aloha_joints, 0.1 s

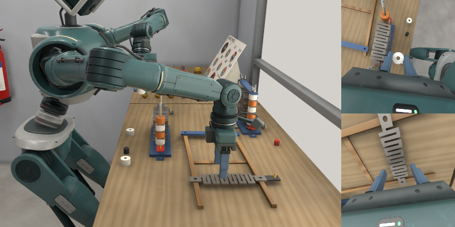R joints 111 57 -125 87 -77 74 24, 497 -377 53, 0 0 -100, 2 -100 0, 66. L joints 110 27 -91 132 -80 55 17, 265 -48 182, 1 -50 -86, -100 0 -1, 29. Torso joints 312. Base. Camera 338 -1173 490, 3 94 -34, 100 -2 1
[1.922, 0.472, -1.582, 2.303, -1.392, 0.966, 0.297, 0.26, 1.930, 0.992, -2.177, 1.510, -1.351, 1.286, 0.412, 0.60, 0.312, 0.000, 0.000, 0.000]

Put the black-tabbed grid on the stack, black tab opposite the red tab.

[1.920, 0.634, -1.523, 2.293, -1.250, 1.053, 0.111, 0.00, 1.930, 0.992, -2.177, 1.510, -1.351, 1.286, 0.412, 0.60, 0.312, 0.000, 0.000, 0.000]
